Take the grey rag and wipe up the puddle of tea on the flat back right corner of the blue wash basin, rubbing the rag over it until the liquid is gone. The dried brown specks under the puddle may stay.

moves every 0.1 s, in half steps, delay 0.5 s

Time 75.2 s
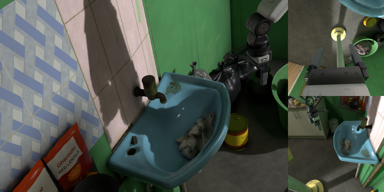C539 R559682476500600500472500596068

hold
R490508503500498500500
R472518508500496500500
R449532515500494500500
R432546522500490500500
R418554525500488500500
R415556527500486500500
R413558528500486500500
R413560528500488500500
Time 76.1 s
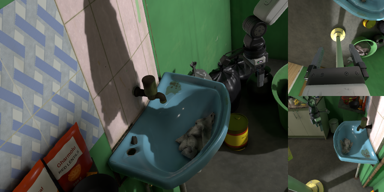C539 R555685478500600500471500596068

R415562527501490502500
R418564525501490502500
R422568523500488500500
R424574524500488500500
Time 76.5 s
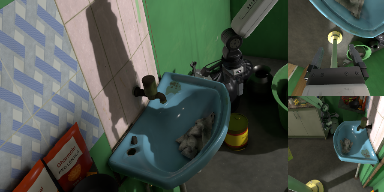C539 R538696483500600500462500592068

R432580520501486502500
R441588517501484502500
R456594514498484501500
R469600510498484501500
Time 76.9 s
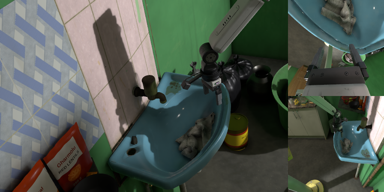C539 R520710489500600500455500589068

R479596507501486502500
R485584506501490502500
R490566503500494500500
R496554500
